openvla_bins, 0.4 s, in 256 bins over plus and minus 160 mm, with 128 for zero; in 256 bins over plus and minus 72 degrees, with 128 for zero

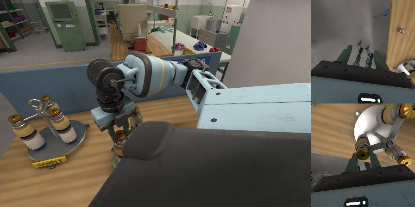R -116 102 454, 1 79 61, 76 -40 52, 34. L -387 324 11, 0 79 61, 11 -61 79, 64. Base. Head -66 38. Camera 579, 0 -79 -61

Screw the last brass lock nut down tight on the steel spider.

128 128 127 128 190 177 0 128 128 128 128 128 128 148 128 128 128 128 128
